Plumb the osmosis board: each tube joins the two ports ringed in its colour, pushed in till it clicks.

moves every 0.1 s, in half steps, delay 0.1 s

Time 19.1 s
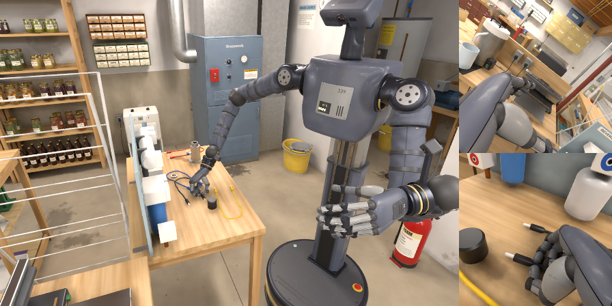C527 R463694517516589458411495455000t518535606i519554609m506543574r490540566l479539559e509595591 L549587364417524550553509584096t515512623i521394624m504394625r487393622l472396602e628631415

Rt499499500i501494498
Rt500506497i502493495m500500499r500500499
R500500500t501515491i503485489m500500497r500500497l500500498
R500496500t502523486i504480483l501500497
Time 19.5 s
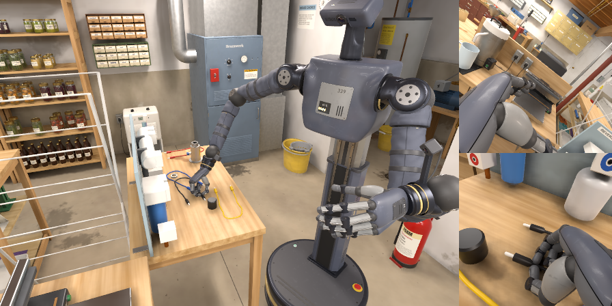C527 R463694517516589458411495455000t519536606i520552608m506544573r490540565l479539559e509595591 L549587364417524550553509584096t515512623i521394624m504394625r487393622l472396602e628631415

R499486498t502519488i504482486m500500497r500500497
R500472497t501515492i503485490m500500497r500500497l501501497
R501460494t500510495i502489493m500500497
R504454489m500500497r500500497l500500498
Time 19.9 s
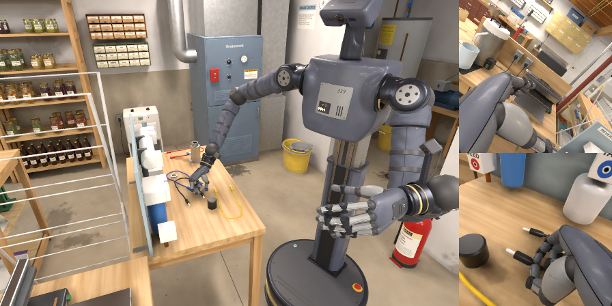C527 R463688516516589458411495455000t518537606i519552608m506544569r491540561l479540555e511594595 L549587364417524550553509584096t515512623i521394624m504394625r487393622l472396602e628631415

R504450482m500500497r500500497l500500498
R505448471m500500497l500500498
R506450459m500500497r499501497l500501498
R509458447m500500497
